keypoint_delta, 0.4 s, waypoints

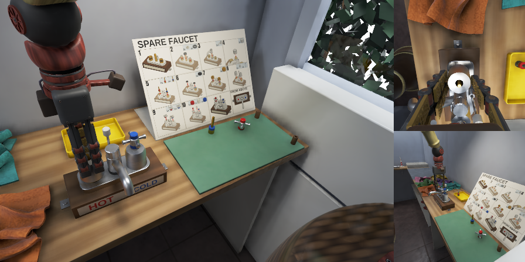R -199 372 352, 0 100 0, -53 0 85, 47. Camera 1350, 5 62 78, 100 -9 0

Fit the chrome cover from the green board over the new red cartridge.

R501514500497499504503499495
